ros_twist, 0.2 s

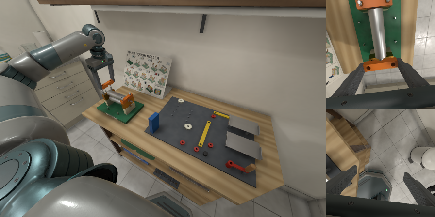R 405 -444 185, 0 0 -100, -69 -72 0, 128. L 473 635 189, -1 19 -98, -100 -3 0, 87. Base. Head 29 44. Camera 125 41 546, 63 35 -70, 49 -87 0

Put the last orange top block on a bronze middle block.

right_twist: {linear: {x: 0.000, y: 0.000, z: 0.000}, angular: {x: 0.00, y: 0.00, z: 0.00}}
right_gripper: {position: 0.128}
left_twist: {linear: {x: -0.008, y: 0.045, z: -0.005}, angular: {x: 0.01, y: 0.01, z: -0.09}}
left_gripper: {position: 0.077}
cmd_vel: {linear: {x: 0.000, y: 0.000}, angular: {z: 0.00}}
head: {pan: 0.00, tilt: 0.00}
